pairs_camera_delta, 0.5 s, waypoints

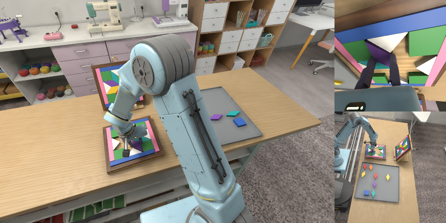R -155 146 705, 10 68 73, -93 31 -17, 33. Base. Head -17 45. Camera 1506, 0 -71 -71

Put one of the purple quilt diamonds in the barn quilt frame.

position x=+0 y=+0 z=+0 rotation rx=+0.0 ry=+0.4 rz=-0.4 grip=+15 | base forward=+0 left=+0 turn_left=+0.0
